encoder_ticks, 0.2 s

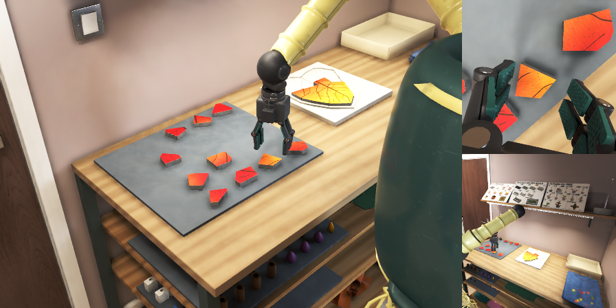R joints 123 26 47 123 -75 -53 -33, 578 -48 73, -1 0 -100, -92 -40 1, 70. Torso joints 596. Base. Camera -217 861 855, 60 -57 -56, -70 -71 -3
3452,2345,2581,3452,1191,1443,1676,70,596,0,0,2048

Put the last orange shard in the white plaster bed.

3433,2332,2585,3452,1166,1453,1659,70,596,0,0,2048
